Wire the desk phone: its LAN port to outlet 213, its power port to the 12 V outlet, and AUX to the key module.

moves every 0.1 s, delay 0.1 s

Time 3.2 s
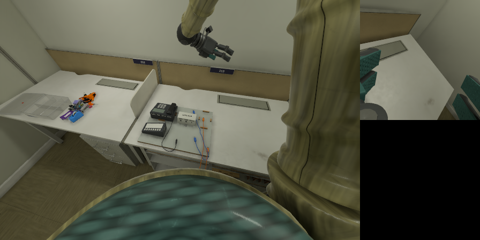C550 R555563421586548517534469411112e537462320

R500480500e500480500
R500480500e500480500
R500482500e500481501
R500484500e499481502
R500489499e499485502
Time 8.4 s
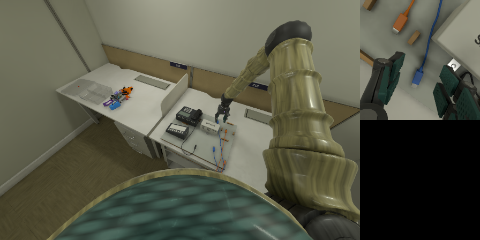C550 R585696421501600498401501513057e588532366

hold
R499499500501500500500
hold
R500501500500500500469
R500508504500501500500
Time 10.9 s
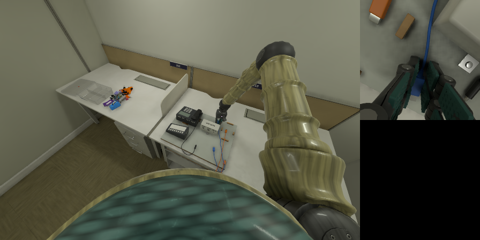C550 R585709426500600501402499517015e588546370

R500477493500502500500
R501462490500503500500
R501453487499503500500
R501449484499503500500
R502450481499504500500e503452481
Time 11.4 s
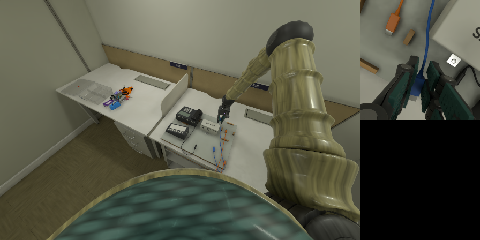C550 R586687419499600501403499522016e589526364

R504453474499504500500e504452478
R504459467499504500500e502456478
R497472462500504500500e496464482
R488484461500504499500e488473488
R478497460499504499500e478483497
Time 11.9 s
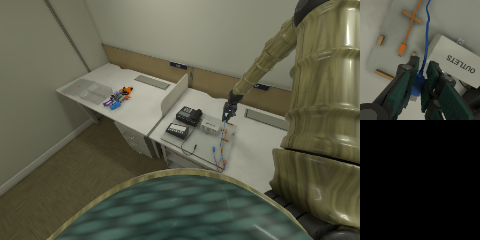C550 R585671402500600502404499529015e587504354

R469506461499504500500
R461509466499504500500
R455509474499504500500
R450506486500504500500
R447504498500504500500
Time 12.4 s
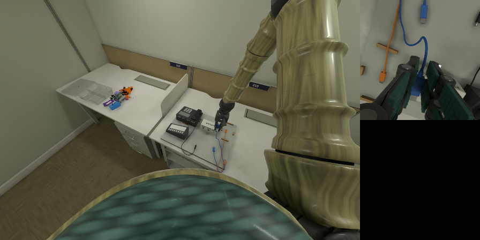C550 R563676386500600501407500537015e565502357

R448505506500504500500
R450508510500504501500
R460515512500504501500
R473522512500504500500
R486527511500503500500
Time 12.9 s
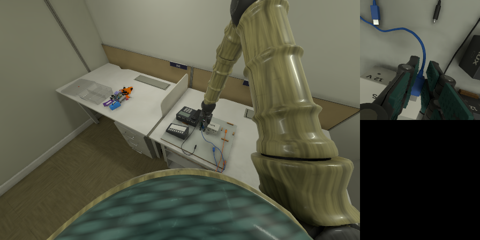C550 R540682391500600500410500544015e545509362

R494530510501502501500
R500527507501502501500
R503520505501502500500
R503511503
hold
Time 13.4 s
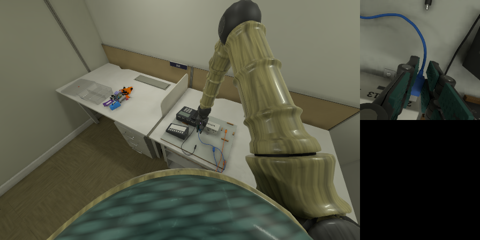C550 R539695395500600501412499547015e544521367

R500499499500500500500
R500499499
hold
hold
R508500495
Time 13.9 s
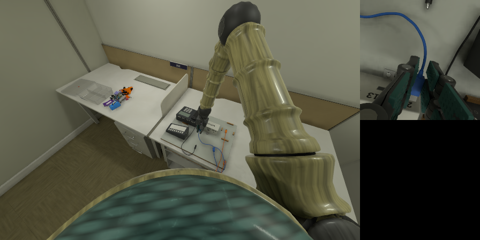C550 R539695395500600501412499547015e544521367

R517500491499500500500
R524501488
R525503486499500500500
R519507489499500500500
R512510494
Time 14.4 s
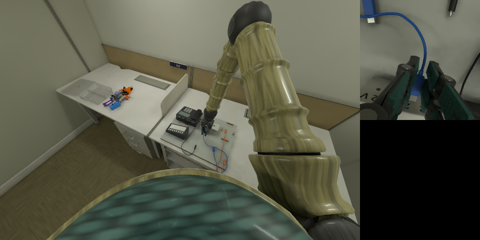C550 R551697389499600499412500547015e553521368

R507512500499500500500
R504511504
R503507505
R502502504
R501500504
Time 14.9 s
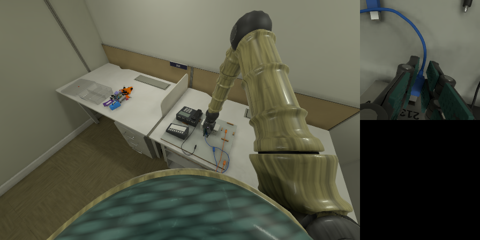C550 R553701390499600498412500547015e556526369

R502499504
R502500504
R502500503
R501500502
hold
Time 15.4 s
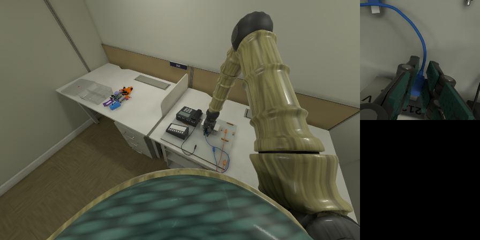C550 R554701392499600498412500547015e557526369

hold
R501500502
R503501505
R504502507
R503502507
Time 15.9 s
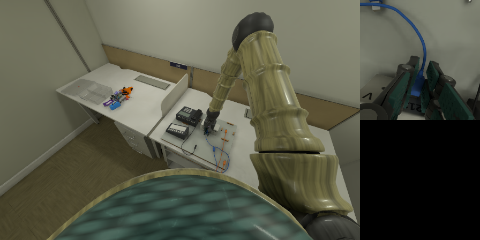C550 R555701394499600499412500547015e558527370

R503502506
hold
hold
R500501502
R500500500
R499499500
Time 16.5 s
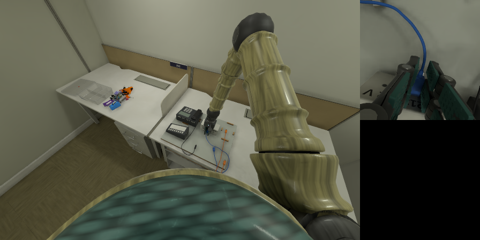C550 R555701394499600499412500547015e558527370

R499499499
hold
R499499499500500500513
hold
hold
R500500500
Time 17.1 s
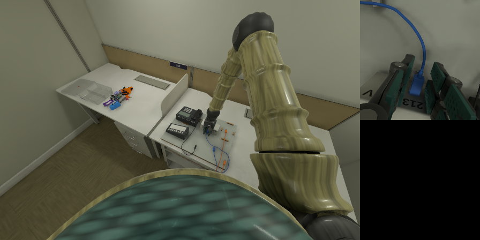C550 R555701394499600499412500547028e558527370

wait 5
R499499500
hold
hold
hold
R496491493
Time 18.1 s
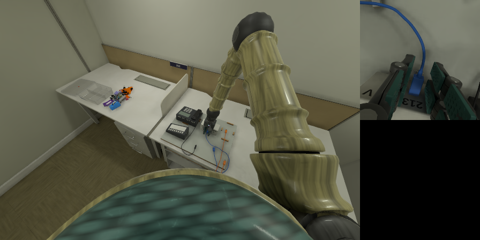C550 R555701394499600499412500547028e558526370

R492481485
R492474481
R495473481500501500503
R499480487500507502500
R503489493500513505500
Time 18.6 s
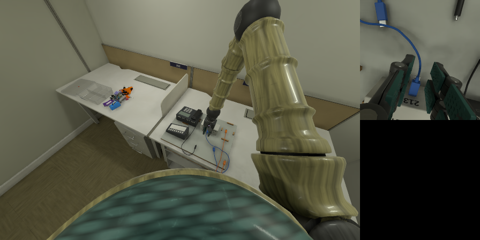C550 R552690387499600499413500549031e557514365

R505494497499520508500
R505495498499525509500
R505495499500527510500
R504496500500527510500
R506497500500527510500
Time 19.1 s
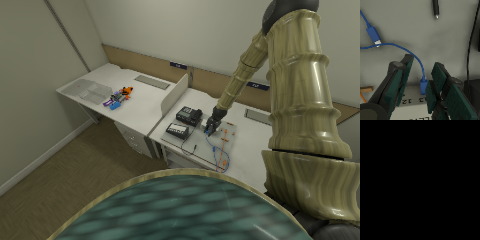C550 R554687385484599502442488580031e583514361

R507497500500527510500
R507497501500527510500
R508497502500527510500
R509497502500527510500
R509497502500527510500
